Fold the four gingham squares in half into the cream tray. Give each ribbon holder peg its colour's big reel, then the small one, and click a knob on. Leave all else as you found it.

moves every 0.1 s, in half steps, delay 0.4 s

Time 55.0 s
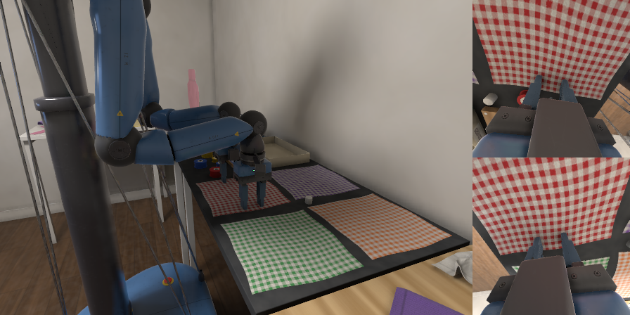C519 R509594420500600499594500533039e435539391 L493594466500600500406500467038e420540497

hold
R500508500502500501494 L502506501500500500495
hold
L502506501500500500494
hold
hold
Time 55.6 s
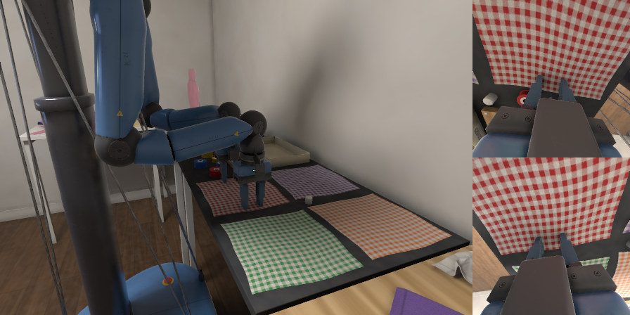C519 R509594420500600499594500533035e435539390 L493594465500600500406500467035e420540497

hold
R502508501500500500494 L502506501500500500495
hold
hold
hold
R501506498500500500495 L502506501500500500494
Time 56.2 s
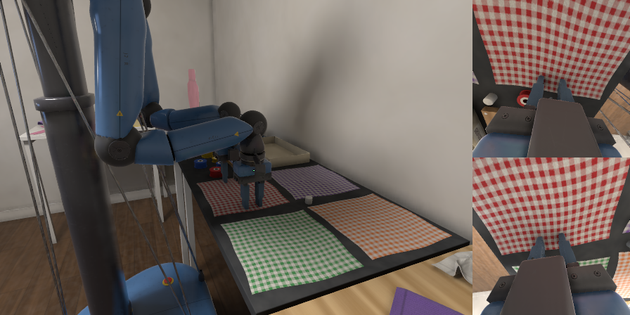C519 R509594420500600500594500533030e435539391 L493594466500600500406500467030e420540497

hold
hold
hold
R502506501500500500494 L500506500500500500495
hold
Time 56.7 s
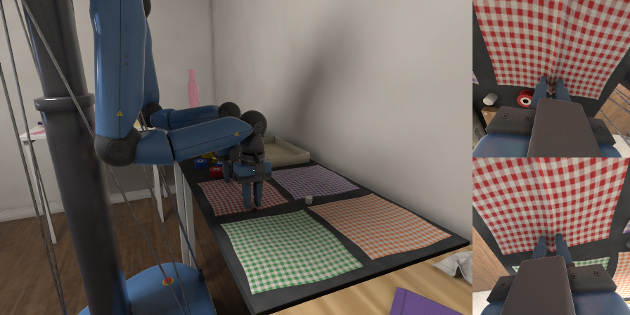C519 R509594420500600499594500533021e435539390 L493594466500600500406500467021e420540497

hold
hold
R500506500502500501495 L502504501500500500495
hold
hold
hold
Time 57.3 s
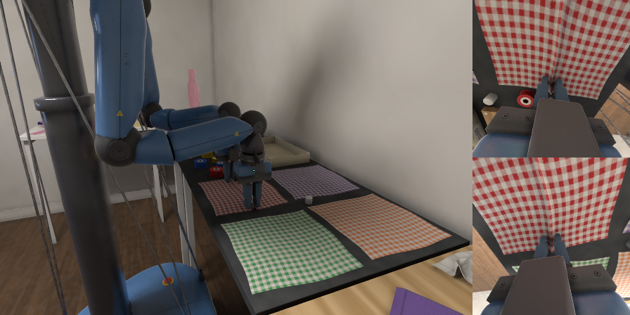C519 R509594420500600499594500533016e435539390 L493594466500600500406500467016e420540497

R501506498500500500496 L500504500500500500496
hold
hold
hold
R500506500500500500495 L502504501500500500495
hold
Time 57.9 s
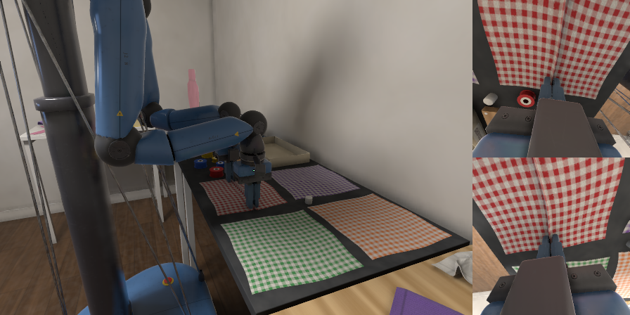C519 R509594420500600500594500533006e435539391 L493594466500600500406500467005e420540497

hold
hold
L500504500
hold
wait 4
R502500501 L502498501
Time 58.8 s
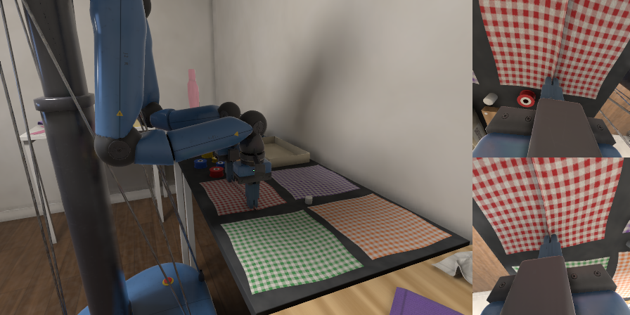C519 R509594420500600500594500533002e435539390 L493594466500600500406500467002e420540497

R503492500 L502490501
R503482500501500498500 L500480500500500497500
R500472500501500496500 L500474500501500496500
R497468500501500496500 L500470500
R500466500501500496500 L502466501503498497500
R503464500501500496500 L502464501
R503464500501500496500 L502464501501500496500
R504462501502500494500 L504462501504502493500
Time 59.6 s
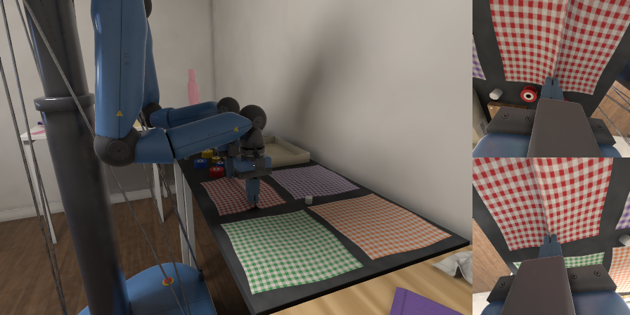C519 R509590420502600500594498533002e434539390 L493589466502600500406502467002e419540497

R506458502503500490500 L507458504505500488500
R507458504505500488500 L509456505505500488500
R512458505505500488500 L510458503505500488500
R515456504505500488500 L515458504505500488500
R516458506505500488500 L518458507505500488500
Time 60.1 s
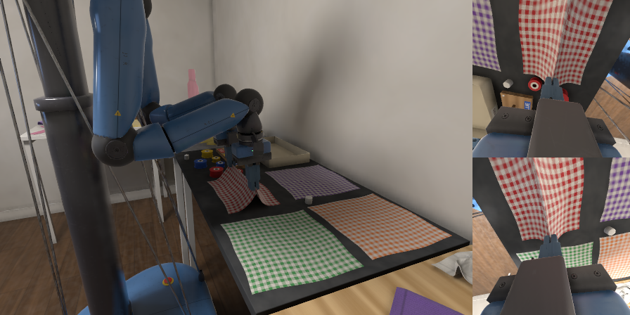C519 R510579420508600502594492533002e433538390 L494579466507600503406508467002e419540497

R519460508505500488500 L519460508505500488500
R524462509503500490500 L521462509503500490500
R528462513502500491500 L528462513504500493500
R536462516502500491500 L537462518504500493500
R542464521502500491500 L543464523504500493500
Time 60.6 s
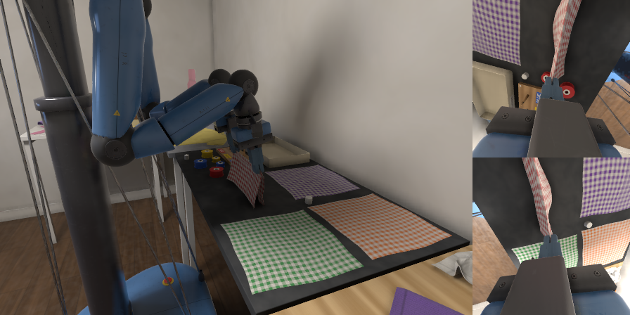C519 R514567422519598507592480533002e433538390 L498567467519598507408520467002e420540496

R547468525504500493500 L545468527504500493500
R547472528502500494500 L547472528504500493500
R547476531502500494500 L547476528504498493500
R544482531502500494500 L543482530504498493500
R540488530502500494500 L540488530502500494500
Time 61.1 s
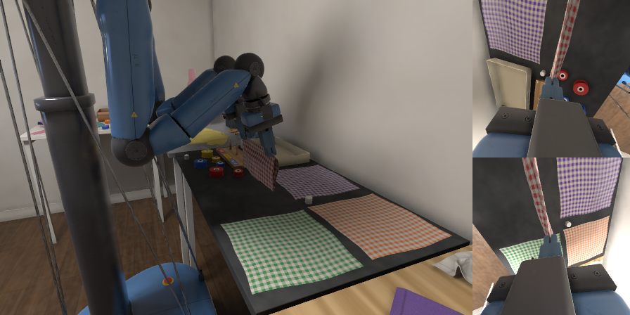C519 R523557427527596509590471532002e442540393 L507556472527596509409528468002e427539494

R537494533 L537494533
R536496535 L536496535
R536496538 L535496539
R535496539 L535496542
R532496539 L531498541
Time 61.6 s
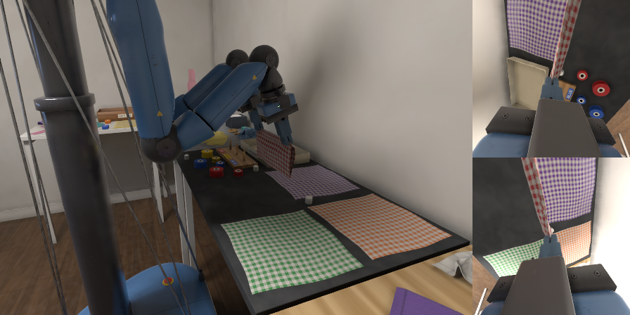C519 R536552435532594511589466531002e456540399 L520551480532594512411534468002e435538493

R528498538 L528498538
R521498531 L521498531
R515498523 L517498524
R508498512 L508498512
hold
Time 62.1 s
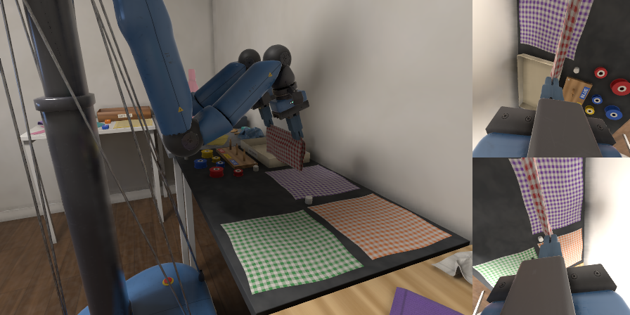C519 R545551446532594511589466531002e467539406 L529551491532594511411534468002e442536495

hold
L498500499
hold
hold
hold
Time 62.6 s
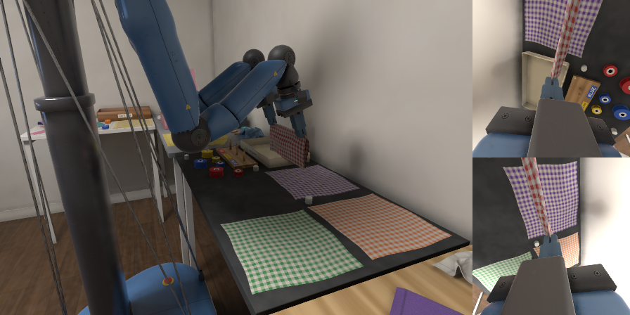C519 R548551450532594511589466531002e471537409 L532550496532594512411534468002e445535496

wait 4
R504500511 L504500511
R509500523 L508500525
R513500534 L514498537
R517498545 L517498545
R518498551 L518500551
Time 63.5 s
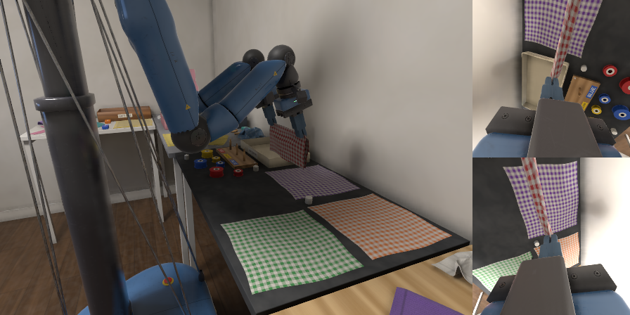C519 R548551450532594511589466531002e471537409 L532551496532594512411534468002e445535496

R517498555 L518500554
R517500555 L517500555
R517500555 L516498557
R516498557 L516498557
R514498555 L514500555
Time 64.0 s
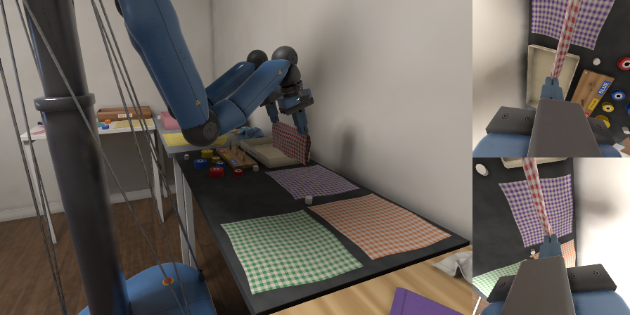C519 R553551462532594511589466531002e476535414 L537551507532594511411534468002e448534499

R513498557 L513500557
R510498557 L510498557
R509500559 L509500559
R509502562 L508500563
R506502565 L507502568
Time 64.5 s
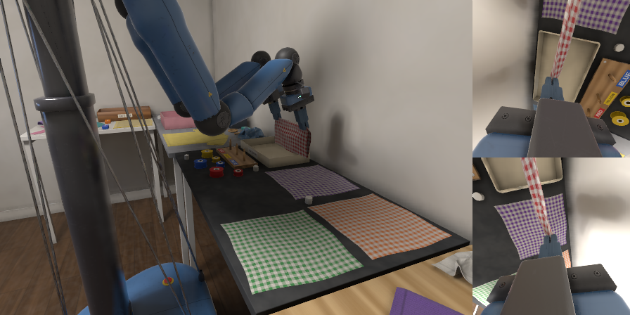C519 R557551478532594511589466531002e483530424 L541551523532594511411534468002e452532504

R507502568 L507502568
R505504569 L505504569
R504504568 L504506568
R505506561 L505506561
R504506555 L504506555
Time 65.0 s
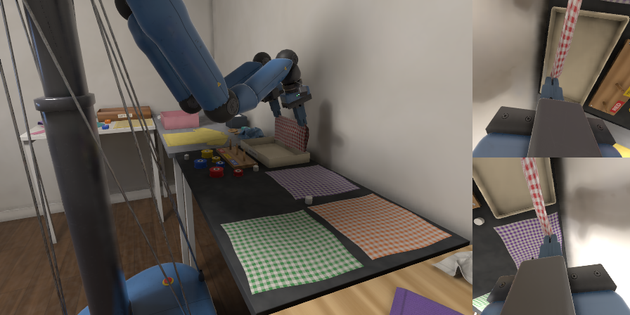C519 R560551495532594511589466531002e488524434 L544551541532594511411534468002e456530511

R505508548 L505508548
R505508541 L504510539
R506512531 L506510531
R505514522 L505514522
R504520517 L503522518
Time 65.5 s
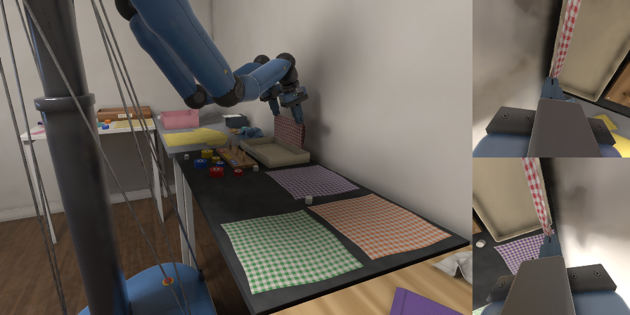C519 R561553513532594511589466531002e492515445 L545553558532594511411534468002e459527519

R503526515 L504526517
R503530513 L504528514
R502530510 L502530510
R502524504 L502524504
R502518501 L502518501
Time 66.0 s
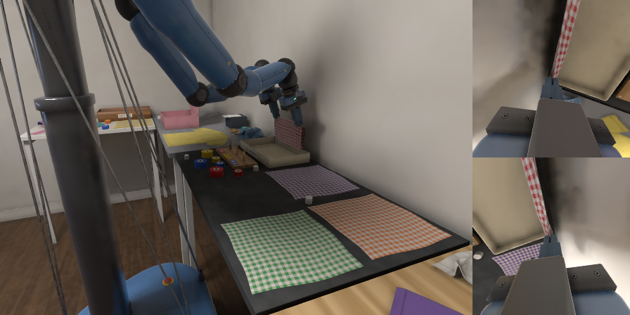C519 R563558520532594511589466531002e494509451 L547558565532594511411534468002e460525522

hold
L498502499
hold
R498500499
hold
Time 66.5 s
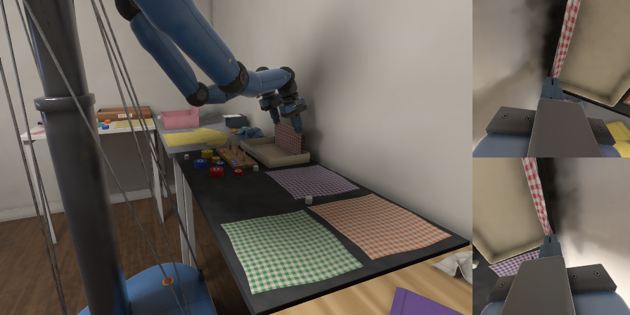C519 R563565522532594511589466531002e495506453 L547565567532594511411534468002e460525523

hold
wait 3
R496502499 L496502499
R493508496 L491506498
R488512495 L488512495
R484514494 L484516494
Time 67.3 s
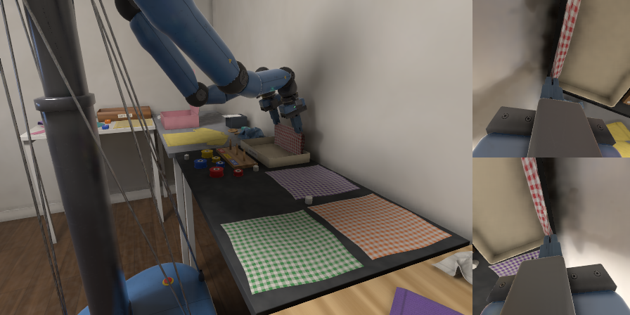C519 R563565522532594511589466531002e495507453 L547565567532594512411534468002e460525523

R482516493 L482518493
R482520493 L482518493
R482520493 L481520495
R482520493 L481518495
R482520493 L481518492
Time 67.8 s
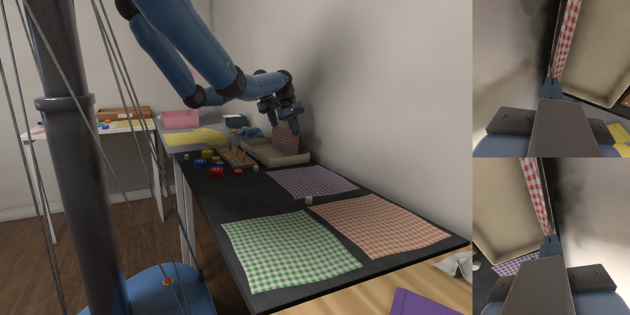C519 R560568521532594511589466531002e493509451 L544568566532594512411534468002e457527522

R482518493 L482518493
R481518492 L481520495
R479518494 L481520495
R481520492 L481520492
R482520493 L482518493
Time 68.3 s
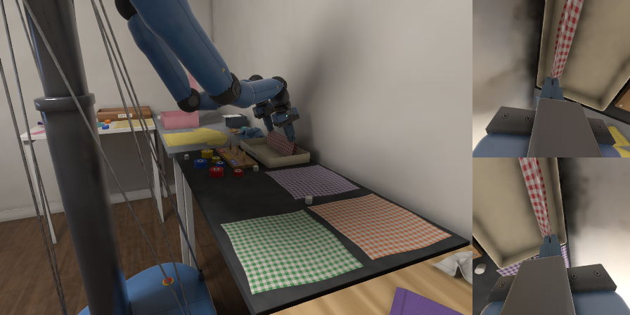C519 R555574519532594511589466531002e489514449 L539573564532594512411534468002e452530519

R482520493 L482518493
R482518493 L479520494
R479518494 L479520494
R479520494 L481518492
R481518492 L482516493
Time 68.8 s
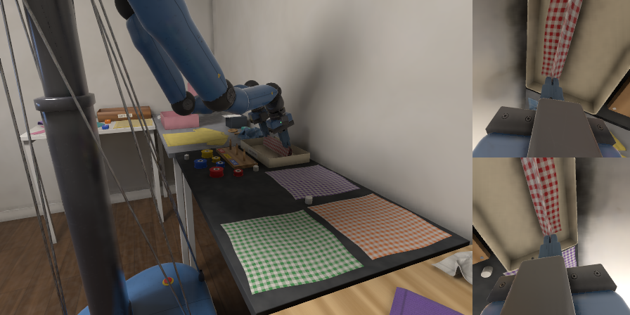C519 R550579517532594511589466531002e486518446 L534579563532594512411534468002e447533517

R481518492 L479520494
R482518493 L481520492
R481518492 L481518492
R479518494 L482516493
R483516496 L484514494
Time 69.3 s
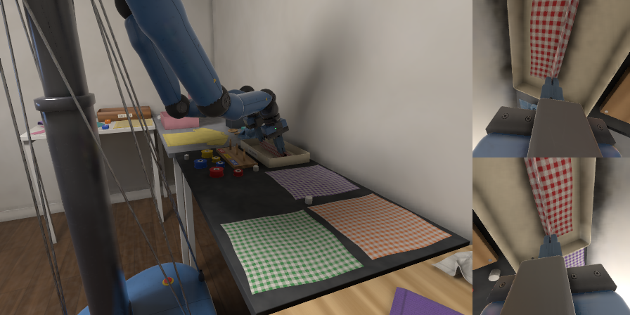C519 R545585515532594511589466531002e482522443 L529585561532594512411534468002e442535514

R487512494 L485512496
R491508495 L490508497
R496504499
hold
L500500500
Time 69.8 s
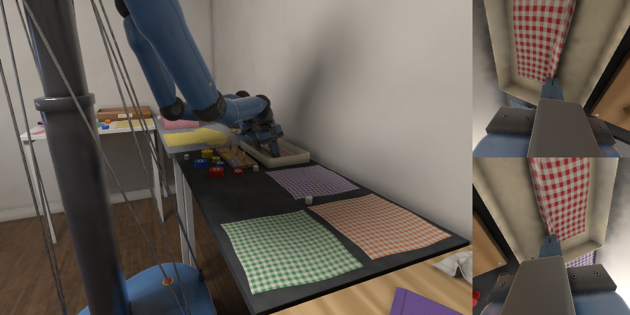C519 R540590514532594511589466531002e479524440 L524589559532594512411534468002e437537511

hold
R500498500500500500518 L500500500500500500518
hold
hold
hold
hold
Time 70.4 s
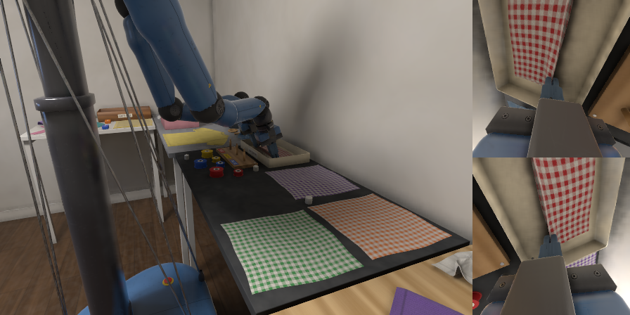C519 R539591513532594511589466531002e478525440 L523590559532594512411534468002e435537511

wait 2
R498500499 L498500499
L497500497
R496498499 L496498499
R494498498 L494496498
R491496495 L491496498
R488494495 L490494497
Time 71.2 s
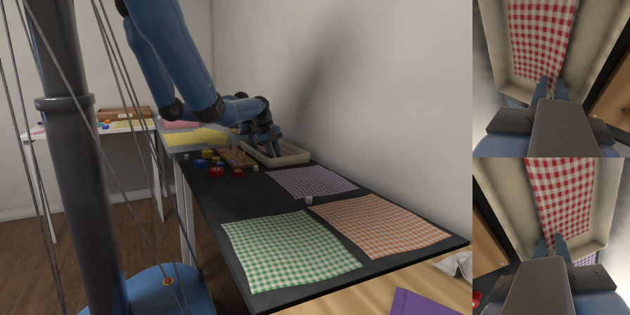C519 R539591513532594511589466531020e478525440 L523590559532594512411534468020e435537511

R488492495 L490492497
R490490497 L488490495
R490482497 L488482495
R488474495 L488474495
R488466495 L490464497
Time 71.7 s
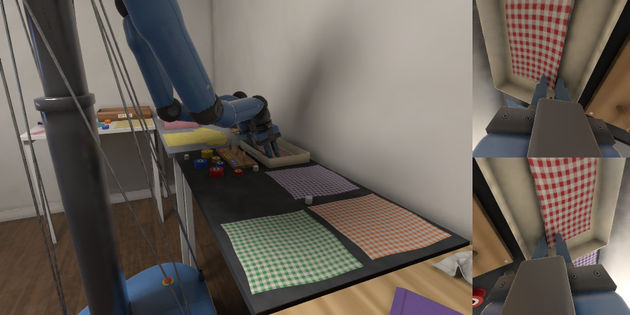C519 R537590512532594511589466531020e476526438 L521590558532594512411534468020e434538510

R491458495 L491458495
R499454494499500504500 L498454493497500503500
R504456493496500507500 L504456493496500507500
R505472497 L507472495
hold
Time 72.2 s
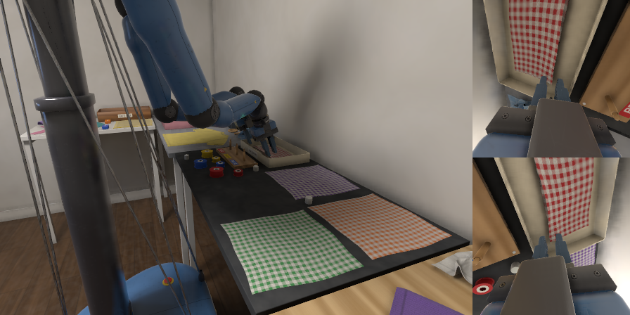C519 R534584511532594511589466531020e474528436 L518583557532594512411534468020e431538509

hold
R498498499
hold
R500500497500500500503 L501498498500500500503
R507498488500500503500 L509496489500500503500
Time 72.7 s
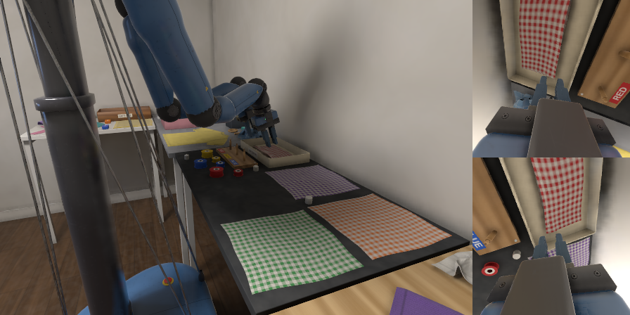C519 R534575510529595510590469532020e475527437 L518575556529595510410531468020e434538510

R516494474499500504507 L517494476499500504507
R524492458498500506500 L526492459498500506500
R530490447498500506508 L532490449498500506505
R534490440496500507500 L535488441496500507500
R535490435498500509505 L539488436496500507505
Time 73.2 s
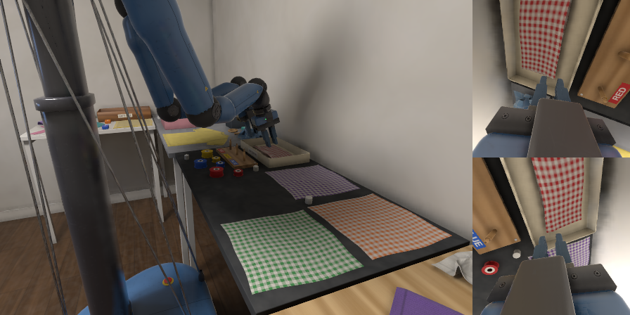C519 R535575509528595510590470532020e476528436 L519575555528595510410530468020e435538510

R536492434498500509500 L540494435497502510500
R536496434495500509503 L540496435497502510500
R536498434495500509500 L538496435496500507500
R536498431496500507500 L536498431496500507500
R537500427496500507500 L538502428496500507500
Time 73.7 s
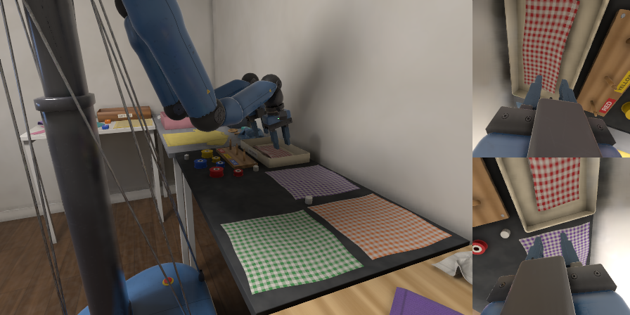C519 R543572494522597508592477532037e479529430 L528572540522597508408523467037e442536509

R538504422496500507500 L541502422496500507503
R540506419495500509500 L540504419495500509500
R540508419497500510500 L539506421495500509500
R538508425498500509500 L537508427496500507500
R533510431496500507500 L533510431496500507500
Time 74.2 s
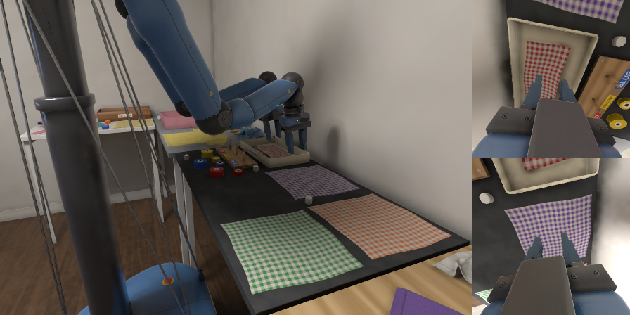C519 R553572475514599505593485533040e484530423 L539572521513599505407514467037e454532505

R527510442496500507500 L528510440496500507500
R521512452496500507500 L521512452496500507500
R516520464 L516520464
R514530473499500502500 L513530472499500502500
R511540478499500502500 L508540478499500502500
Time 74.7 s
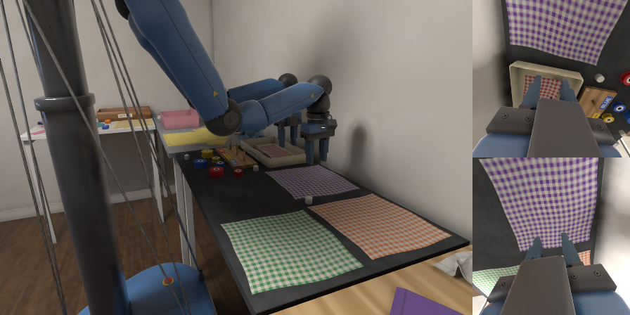C519 R564574454505600502594495534040e490529417 L549574500505600502406505467040e467524499

R507546482499500502500 L507548482
R505546488 L505546488
R502540494 L502538494499500502500
R500532497 L501530498
R498526499 L500526500
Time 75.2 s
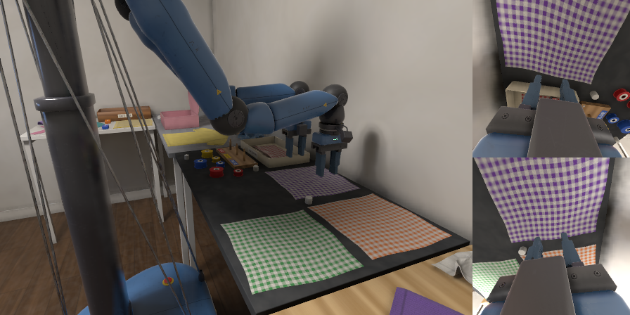C519 R568582444500600500594499534040e494528414 L554581490500600500406500467040e474519495

R500518500 L500520500
R499512502 L500512500
R500508500 L500508500
R500508500 L500508500
hold
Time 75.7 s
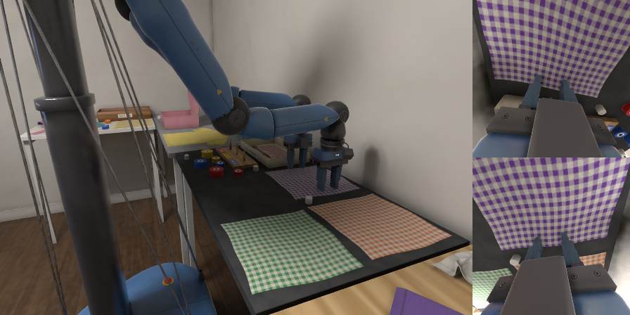C519 R569592442500600500594500534040e494528414 L554592488499600500406499466040e477516494

R500506500
hold
hold
R500506500500500500493 L500506500500500500493
hold
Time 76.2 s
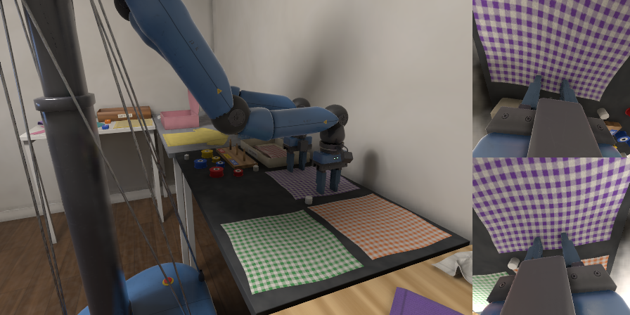C519 R569594442500600500594500534039e495527414 L554594488500600500406500466040e478516494

hold
R500506500500500500504 L500506500500500500504
hold
hold
R500506500500500500494 L500506500500500500494
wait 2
